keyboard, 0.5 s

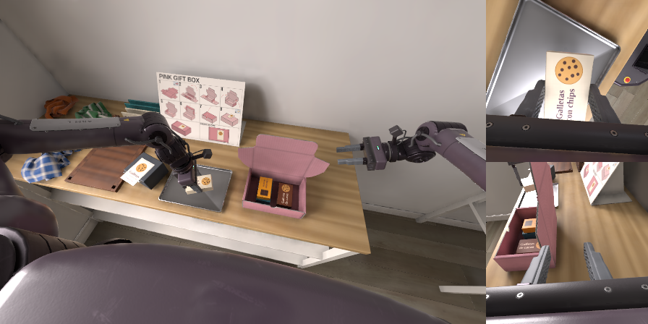R 353 509 382, -89 40 19, 21 0 98, 45. L -170 594 318, 16 99 3, 18 0 -98, 57. Base. Head 12 55. Camera 1555, 0 82 57, 100 0 0

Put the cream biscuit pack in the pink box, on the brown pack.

L> d94 r12 s9 q20 x5
